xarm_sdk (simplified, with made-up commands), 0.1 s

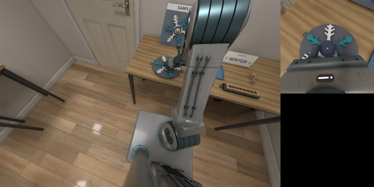R 584 88 855, 56 37 -74, 56 -83 1, 54. Base. Head 14 63. Camera -16 166 1408, 44 11 -89, 25 -97 0
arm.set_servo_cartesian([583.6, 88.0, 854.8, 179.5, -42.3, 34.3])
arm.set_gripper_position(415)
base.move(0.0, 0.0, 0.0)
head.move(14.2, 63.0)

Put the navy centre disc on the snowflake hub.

arm.set_servo_cartesian([583.9, 87.1, 840.7, 179.5, -42.2, 34.2])
arm.set_gripper_position(341)
base.move(0.2, 0.0, 0.0)
